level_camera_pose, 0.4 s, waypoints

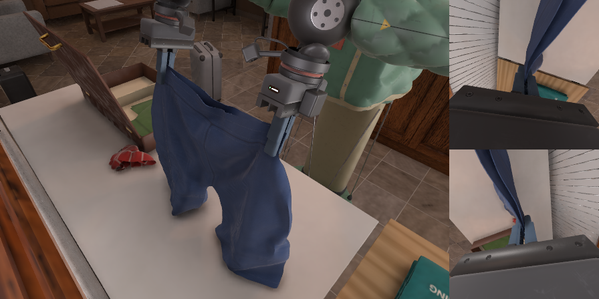R -138 303 582, -21 96 -19, -70 -28 -66, 5. L 87 302 342, -20 96 -20, 70 28 66, 3. Base. Camera 736, 1 67 74, 100 -1 0
R465576395479596481430472434005 L522575336480596480570528566003 B500500500

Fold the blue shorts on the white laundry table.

R458565389483597484429477433006 L515565329483597484571523567000 B500500501
